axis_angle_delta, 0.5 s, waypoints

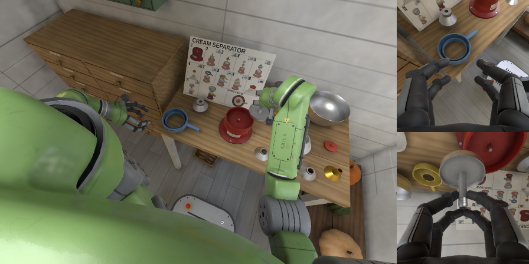R 587 -51 230, 60 13 -79, -21 98 0, 10, tips 19 -13 146, 18 13 146, -18 5 143, -18 -5 143. L 355 393 153, 47 -49 -73, -72 -69 -1, 47, tips 18 31 147, 18 -31 147, -18 -31 147, -18 31 147. Base. Camera 92 27 733, 44 19 -88, 40 -92 0

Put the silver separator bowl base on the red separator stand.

right position: -2.1 6.8 -2.3; rotation: 0.00 0.05 1.00 4.8; gripper: 0.0; thumb: 0.0 1.6 -0.8; index: 0.0 -2.4 -1.2; middle: 0.0 -1.5 -0.8; ring: 0.0 1.5 -0.8
left position: 0.0 0.0 0.0; gripper: 4.7; thumb: 0.0 0.0 0.0; index: 0.0 0.0 0.1; middle: 0.0 0.0 0.1; ring: 0.0 0.0 0.1
base: 0.0 0.0 0.0
